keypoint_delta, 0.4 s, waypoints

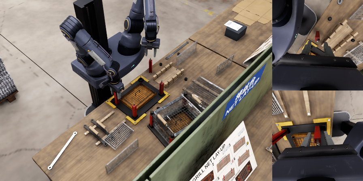R -171 1335 1158, -1 100 1, -72 -1 70, 44. L 48 1268 1440, -1 100 -1, 98 1 -21, 44. Base. Camera 1430, -3 75 66, 100 4 0

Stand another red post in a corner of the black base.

R500506501472499527529500471 L500500500 B501500500
